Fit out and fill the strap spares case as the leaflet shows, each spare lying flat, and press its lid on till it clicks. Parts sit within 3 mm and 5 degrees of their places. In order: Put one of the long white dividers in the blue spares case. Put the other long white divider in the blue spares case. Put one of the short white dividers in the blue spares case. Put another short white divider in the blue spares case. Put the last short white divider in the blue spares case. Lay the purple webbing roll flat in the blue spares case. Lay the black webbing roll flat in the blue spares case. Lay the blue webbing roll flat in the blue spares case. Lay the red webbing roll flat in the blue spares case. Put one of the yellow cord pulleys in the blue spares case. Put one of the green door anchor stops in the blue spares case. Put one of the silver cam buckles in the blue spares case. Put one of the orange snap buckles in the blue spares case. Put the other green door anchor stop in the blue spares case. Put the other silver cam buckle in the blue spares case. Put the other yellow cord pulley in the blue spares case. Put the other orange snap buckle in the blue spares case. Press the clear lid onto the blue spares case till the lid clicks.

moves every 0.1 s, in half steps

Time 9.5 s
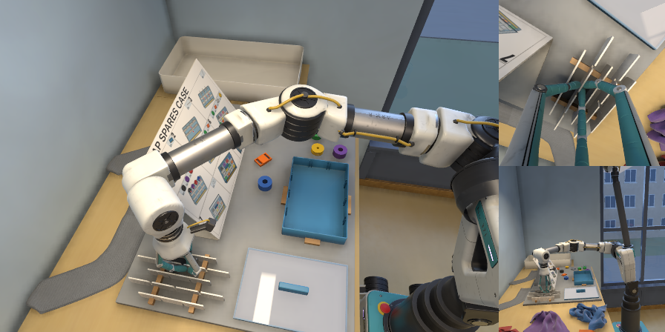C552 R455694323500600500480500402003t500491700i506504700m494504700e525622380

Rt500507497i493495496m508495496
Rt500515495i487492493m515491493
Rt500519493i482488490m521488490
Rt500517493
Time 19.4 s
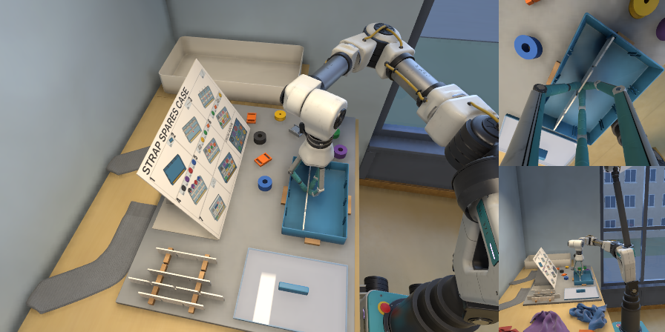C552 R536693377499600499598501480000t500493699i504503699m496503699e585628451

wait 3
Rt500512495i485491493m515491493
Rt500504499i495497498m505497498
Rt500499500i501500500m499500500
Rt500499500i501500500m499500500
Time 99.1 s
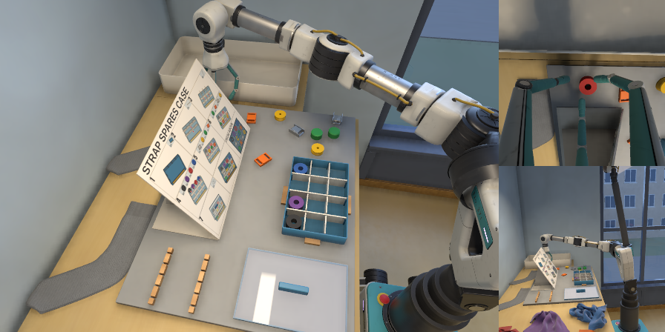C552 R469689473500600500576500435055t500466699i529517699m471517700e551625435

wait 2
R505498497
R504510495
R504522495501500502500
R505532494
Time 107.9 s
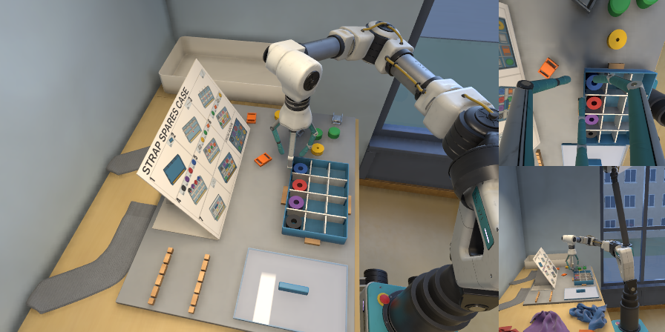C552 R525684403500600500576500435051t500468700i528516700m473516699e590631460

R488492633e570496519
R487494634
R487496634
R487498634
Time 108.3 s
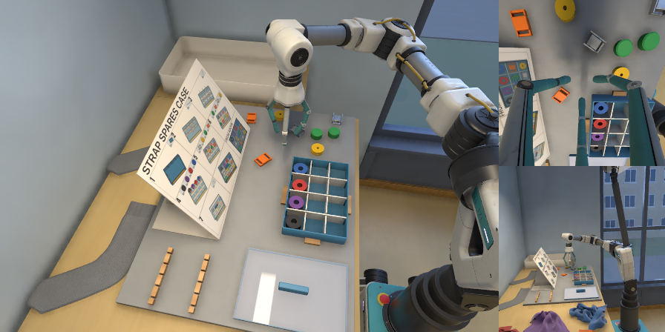C552 R522683425500600499576499435051t500468700i528516700m473516699e600631463

R487502634
R487504634
R488506633
R488508626
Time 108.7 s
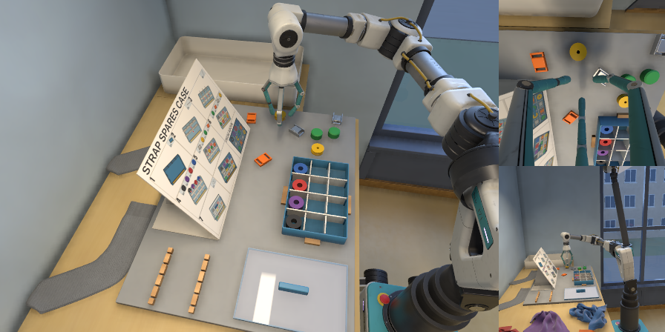C552 R520684446500600499576499435051t500468700i528516700m473516699e605631464

R490512615
R493522583
R497530551
R499524523
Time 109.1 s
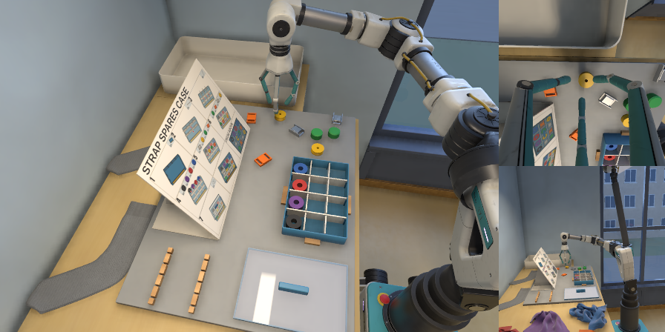C552 R518687462500600499576499435051t500468700i528516700m473516699e606632464

hold
hold
hold
hold
R502516496
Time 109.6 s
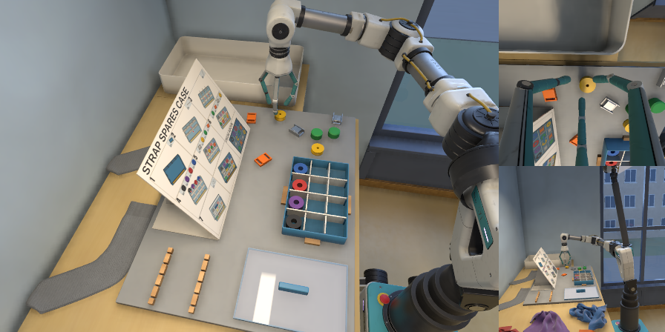C552 R518689463500600500576500435051t500468700i528516700m473516699e606632464

R502532496
R502542496
R500538497t500503500i497499500m502499500
R500526497t500509500i493496500m507496500
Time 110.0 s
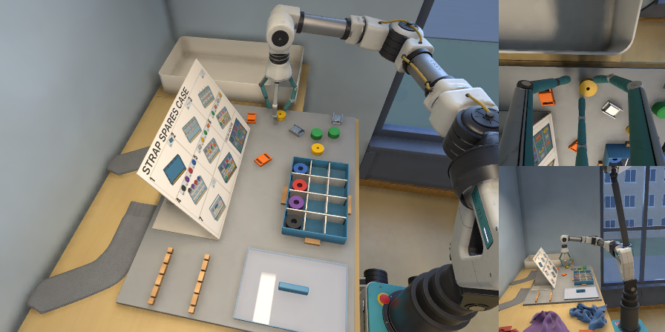C552 R518695463500600500576500435050t500468700i528516700m473516699e607634464

R502516499t500502500i498499500m502499500
R502508499t500506498i492496498m508496498
Rt500505498i491496497m509495497
Rt500506499i491495498m509495498
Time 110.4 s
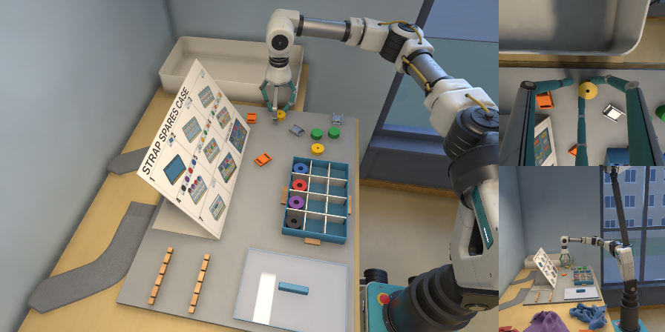C552 R518697463500600500576500435038t500477698i524512699m477512699e607634464

hold
Rt500501500
hold
hold
R500494497
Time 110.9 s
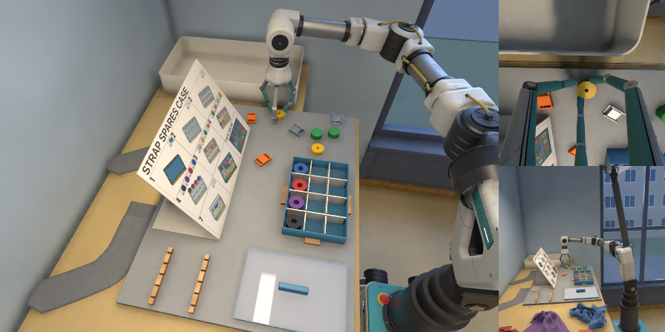C552 R518697463500600500576500435034t500479698i523510699m477510699e607634464

R502474496e497490500
R502448496
R503422493
R505410482
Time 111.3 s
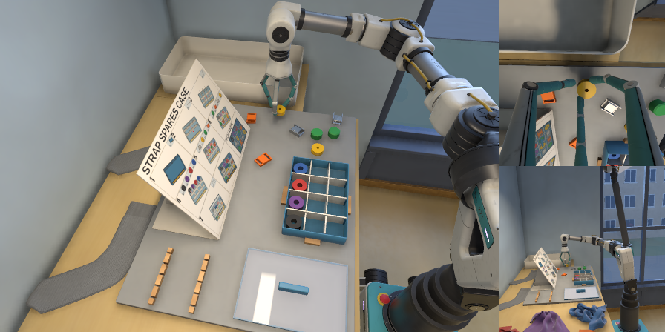C552 R518690462500600500576500435034t500479698i523510699m477510699e607632464

R510426449
R517448410
R525470380
R528480363
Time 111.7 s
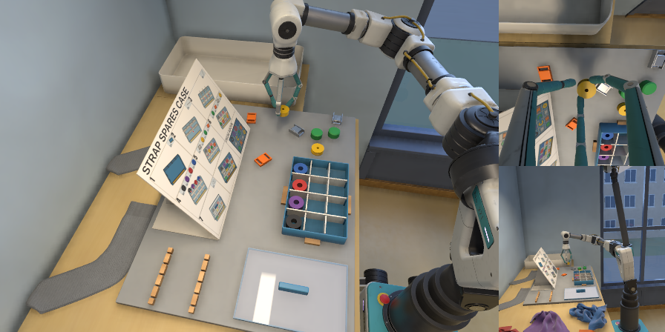C552 R521682449500600500576501435034t500479698i523510699m477510699e606631464

R531486356
R530488352e480494497
R530492352
R532494351
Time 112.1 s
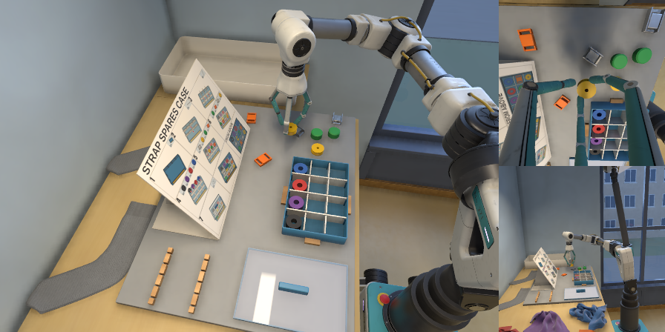C552 R525681426499600501576501435034t500479698i523510699m477510699e603630463

R532496351
R532498351
R532500351
R533502352e424496475
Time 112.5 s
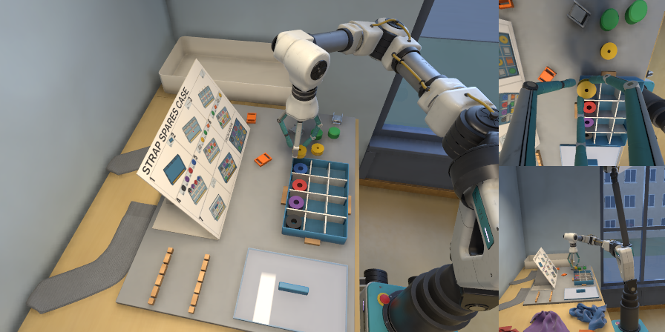C552 R530681403500600501576501435034t500479698i523510699m477510699e594630461

R533504352e415496469
R531506353e408494462
R531508356e402494454
R528508363e405494452
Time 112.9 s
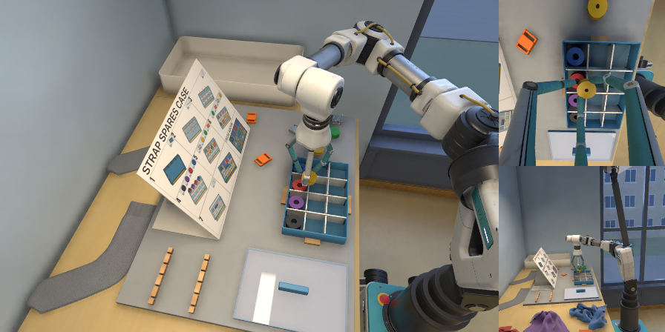C552 R534682380500600501576501435034t500479698i523510699m477510699e579629455

R523514391
R519520423
R512518458
hold
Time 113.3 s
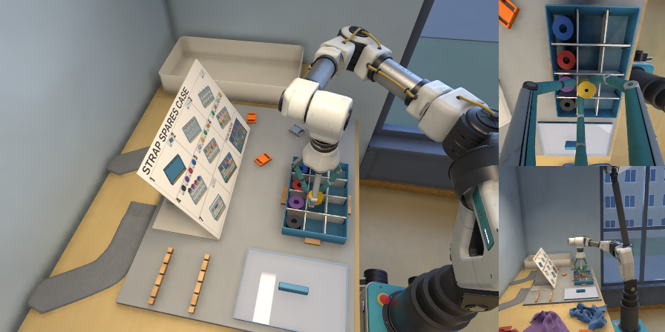C552 R537685368500600500576500435034t500479698i523510699m477510699e568628449

hold
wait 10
R502498496
R502500496
R502506496
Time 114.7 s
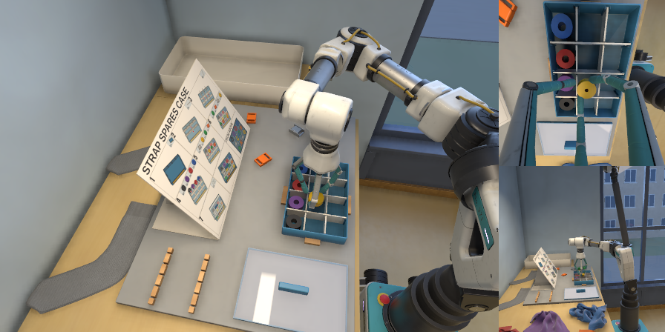C552 R537685368500600500576500435034t500479698i523510699m477510699e567629449

R502514496
R502518496
R502520499
R502514499t500497500i495501499m505500499
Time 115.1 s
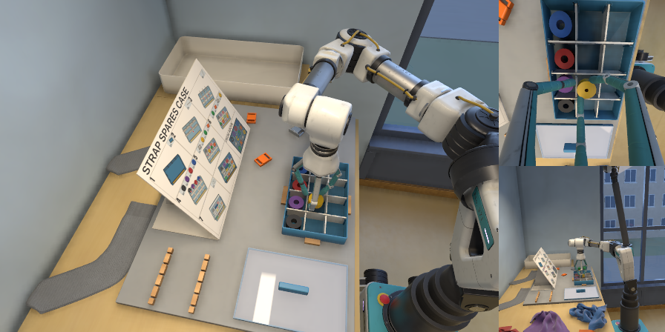C552 R537688368500600500576500435034t500479698i523510699m477510699e567630449

Rt500492501i500504500m500504500
Rt500490502i504506501m496506501
Rt500492502i504505501m495505501
Ri504503500m496503500
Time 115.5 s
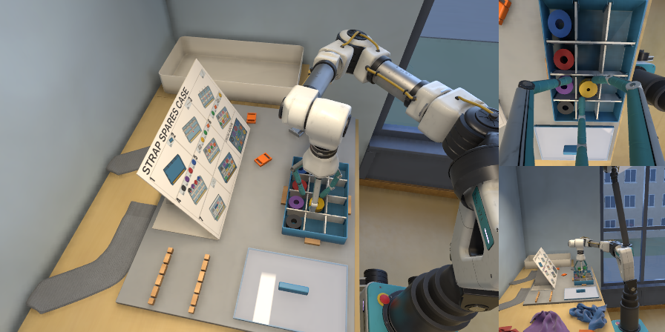C552 R537689368500600500576500435048t500469700i527515700m474515700e568631449

Rt500499500i501501500
hold
R502496499m501500500
R506482508
R511468526
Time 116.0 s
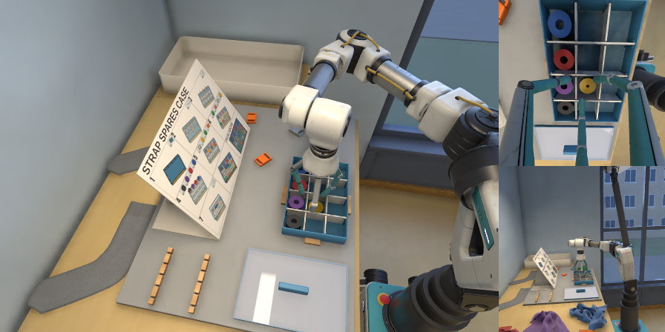C552 R537689368500600500576500435051t500468700i528516700m472516699e568630449

R524464562
R535472595
R546480622
R551486635
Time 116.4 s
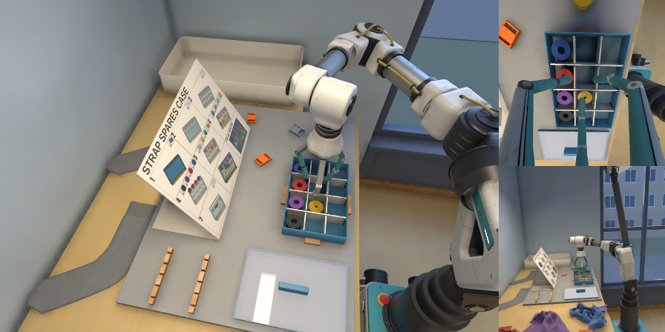C552 R541684381500600500576500435051t500468700i528516700m473516699e582630457

R553488639
R552492640
R552494640
R552498640
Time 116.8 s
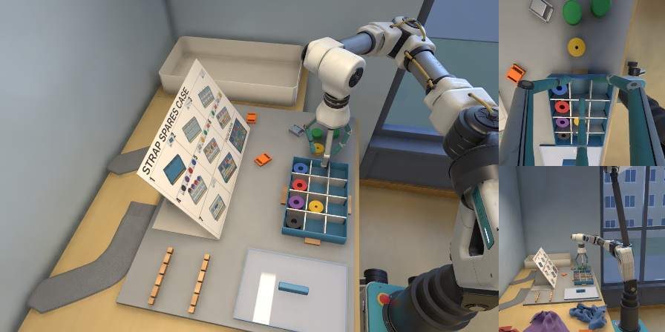C552 R549683403500600499576500435051t500468700i528516700m473516699e610631464

R552502640
R552504640
R551508635e639502486
R548510625
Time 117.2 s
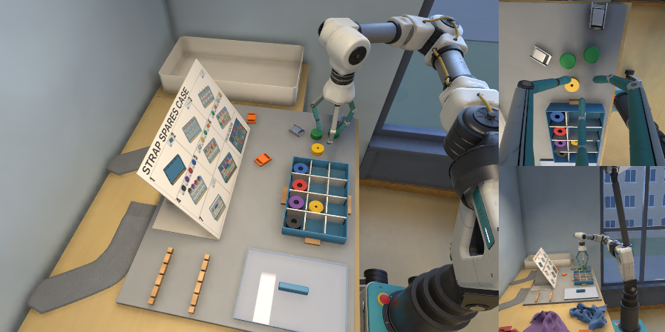C552 R557684426500600499576500435051t500468700i528516700m473516699e635631464

R537522594
R524532559
R512528528
hold
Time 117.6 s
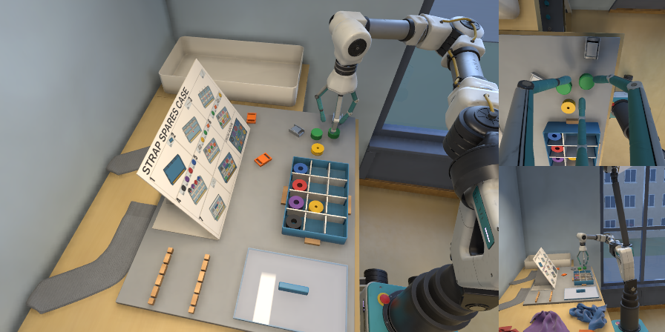C552 R562688438500600499576500435051t500468700i528516700m473516699e646631461

hold
R502500499
hold
hold
R500510497
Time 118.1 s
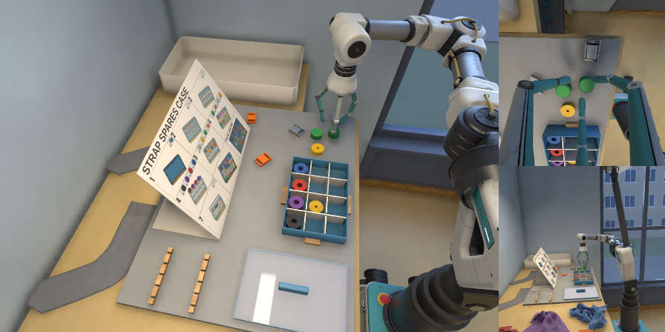C552 R562689439500600500576500435051t500468700i528516700m473516699e647631461

R499520498
R500528500
R502528499t500503500i497498500m502498500
R502522499t500509500i493495500m507496500
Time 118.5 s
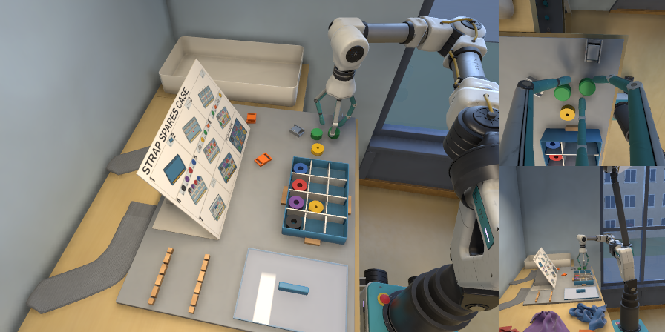C552 R562693439500600500576500435050t500469700i527516700m473516699e647631461

R500514497t500502500i498499500m501499500
Rt500506498i493496498m507496498
Rt500505498i491496497m509495498
Rt500507499i490495498m510495498
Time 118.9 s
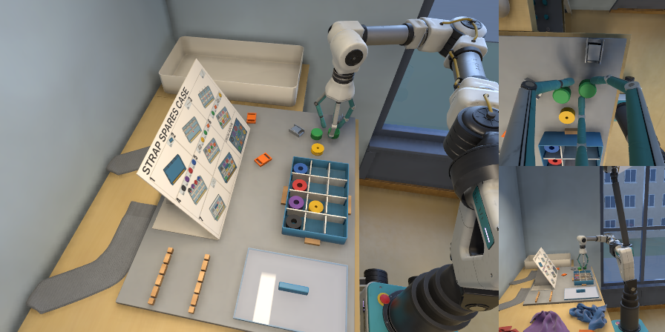C552 R562695439500600500576500435038t500477698i523512699m476512699e647631461

Rt500503499i491496498m509496498
Rt500501500
hold
hold
R502494499
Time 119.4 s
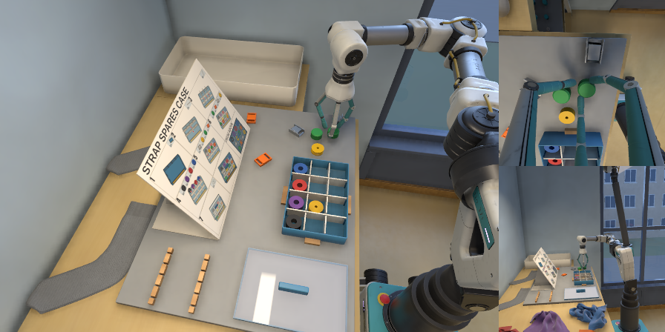C552 R562695439500600500576500435034t500480698i523510699m477511699e647631461

R502476499
R501454494
R497432485
R491422470
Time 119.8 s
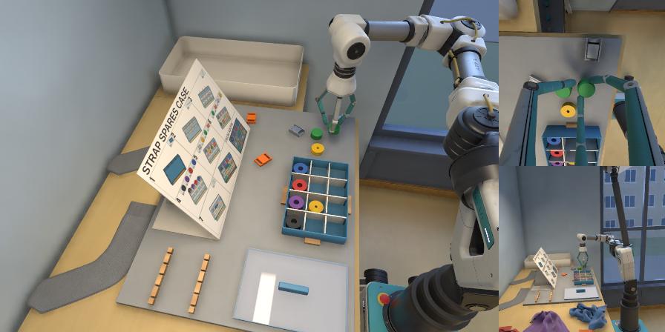C552 R561689438500600500576500435034t500480698i523510699m477510699e646631461

R479432439
R467450408
R457470383
R452480372
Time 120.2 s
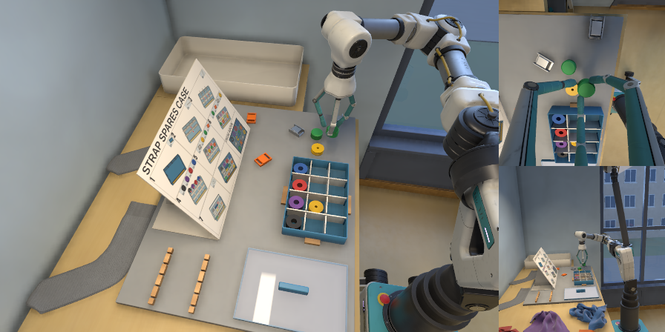C552 R556681425500600500576500435034t500480698i523510699m477510699e634631464

R453488367e366496508
R452494365
R452500365
R452504365
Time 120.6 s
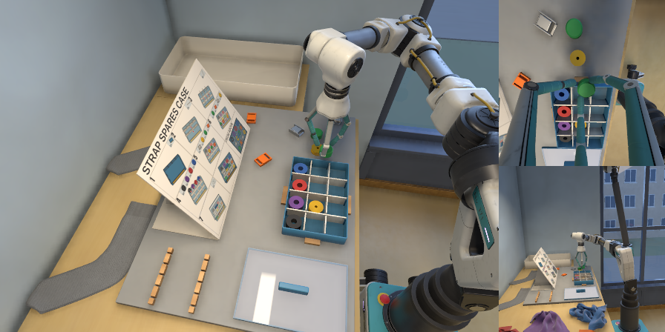C552 R548681404500600501576500435034t500480698i523510699m477510699e611630464

R454508368
R457512376e365498465
R467518404e399500468
R477522433
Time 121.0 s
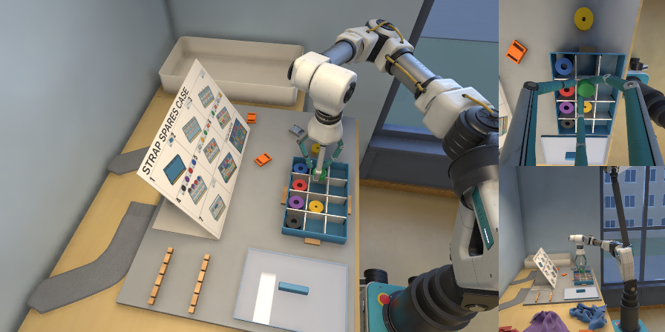C552 R541683386500600501576500435034t500480698i523510699m477510699e588630459

R489518464
R497510482
hold
hold
hold
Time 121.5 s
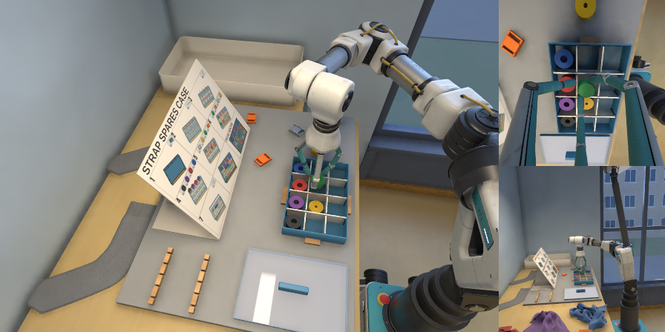C552 R540685383500600500576500435034t500480698i523510699m477510699e583630458

hold
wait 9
R502506496
R502514496
R502520496
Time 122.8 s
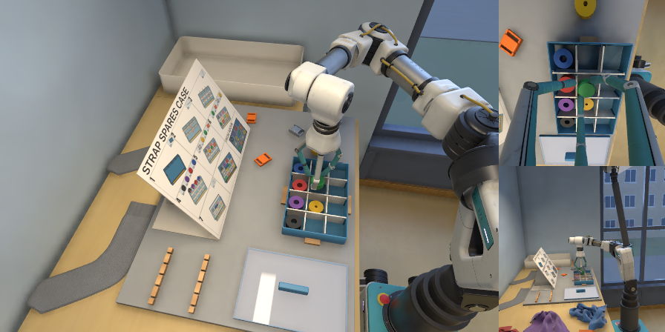C552 R540687383500600500576500435034t500480698i523510699m477510699e583631458

R503520498
Rt500497500i494500499m505500499
Rt500492501i500503500m500503500
Rt500489502i504505501m497505501
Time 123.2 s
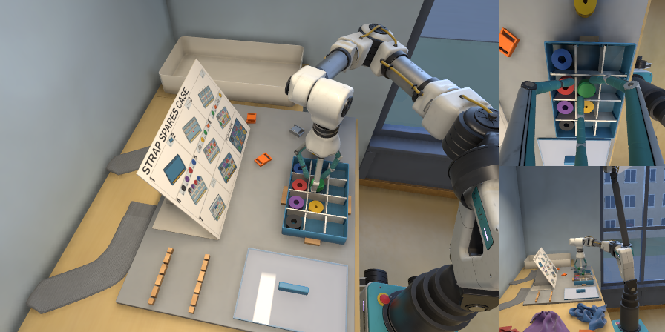C552 R540689383500600500576500435040t500474699i524512699m475512699e584632458

R500500497t500492501i504505500m496505500
Ri503504500m497504500
Ri501502500m498501500
hold
R502494499502502499500t500502500i498498500m502499500
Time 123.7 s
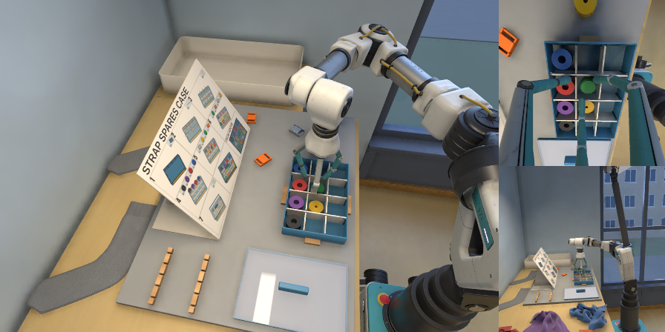C552 R540689383500600500576500435051t500469699i527516699m472516699e584632458

R505482507500504500500m502499500
R511468519500510500500t500506499i492495498m508496498
R525466553500524500500t500502500i498499500m502498500
R540472584500538500500t500503499i496498499m504497499
